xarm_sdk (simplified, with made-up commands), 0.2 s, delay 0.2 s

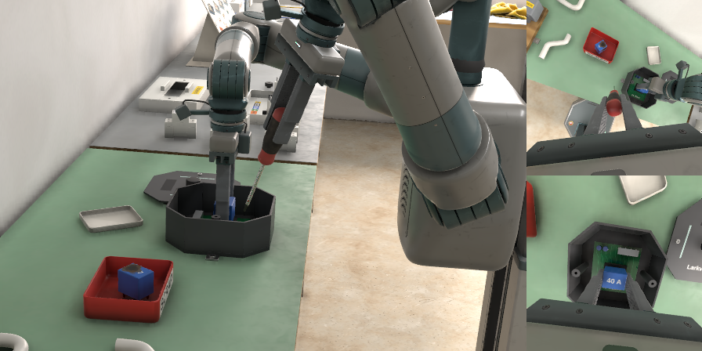R 457 -99 895, 0 0 -100, -1 -100 0, 47. L 352 99 1124, 31 -15 -94, 49 -82 29, 28. Base. Camera 276 1380 1512, 7 -94 -34, -99 -9 5
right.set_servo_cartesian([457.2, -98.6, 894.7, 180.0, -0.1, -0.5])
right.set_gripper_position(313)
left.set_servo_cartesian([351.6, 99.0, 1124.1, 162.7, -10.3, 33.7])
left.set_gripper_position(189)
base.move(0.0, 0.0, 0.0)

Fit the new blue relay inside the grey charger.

right.set_servo_cartesian([457.2, -98.6, 884.6, 180.1, -0.1, -0.6])
right.set_gripper_position(247)
left.set_servo_cartesian([352.1, 98.9, 1124.0, 162.7, -10.3, 33.7])
left.set_gripper_position(1)
base.move(-0.1, 0.2, 0.0)
